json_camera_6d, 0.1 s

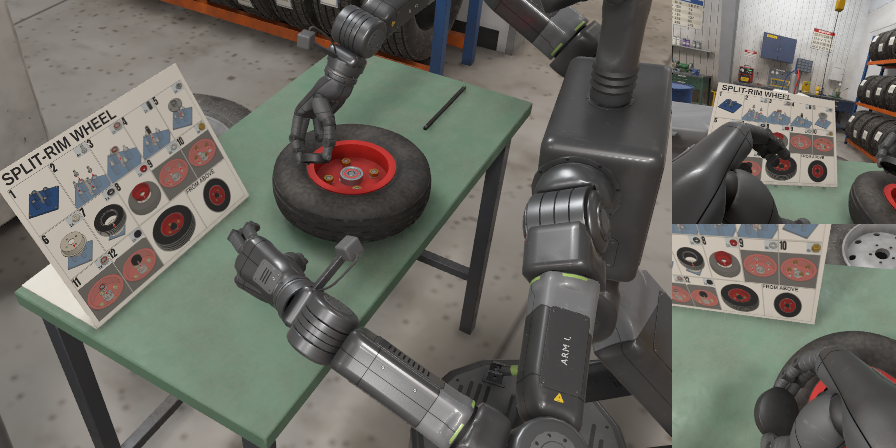R -37 -122 1261, 2 100 -4, -67 4 74, 45, tips 15 16 124, 23 76 125, 7 76 125, -10 42 56, -22 41 51. L -92 33 1077, 4 -17 98, 87 49 5, 64, tips 15 -7 124, 23 -86 126, 6 -86 125, -10 -40 66, -22 -39 59. Base. Camera 940, 0 -75 -66
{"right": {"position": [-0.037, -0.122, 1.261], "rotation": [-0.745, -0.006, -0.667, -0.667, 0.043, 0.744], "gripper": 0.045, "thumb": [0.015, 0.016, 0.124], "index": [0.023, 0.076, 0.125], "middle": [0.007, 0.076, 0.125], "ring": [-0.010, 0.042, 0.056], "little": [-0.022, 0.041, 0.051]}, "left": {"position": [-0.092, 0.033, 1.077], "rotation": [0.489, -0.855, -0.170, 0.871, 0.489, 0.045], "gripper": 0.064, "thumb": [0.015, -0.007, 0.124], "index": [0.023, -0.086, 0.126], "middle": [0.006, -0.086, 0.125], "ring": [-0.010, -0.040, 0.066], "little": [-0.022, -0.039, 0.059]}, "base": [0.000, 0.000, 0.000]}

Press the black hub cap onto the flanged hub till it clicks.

{"right": {"position": [-0.024, -0.130, 1.281], "rotation": [-0.710, 0.113, -0.695, -0.703, -0.051, 0.709], "gripper": 0.031, "thumb": [0.016, 0.030, 0.122], "index": [0.023, 0.069, 0.125], "middle": [0.006, 0.068, 0.123], "ring": [-0.011, 0.042, 0.057], "little": [-0.021, 0.041, 0.052]}, "left": {"position": [-0.087, 0.044, 1.068], "rotation": [0.481, -0.877, -0.022, 0.876, 0.481, -0.023], "gripper": 0.064, "thumb": [0.015, -0.007, 0.124], "index": [0.023, -0.086, 0.126], "middle": [0.006, -0.086, 0.125], "ring": [-0.010, -0.040, 0.066], "little": [-0.021, -0.039, 0.059]}, "base": [0.000, 0.000, 0.000]}
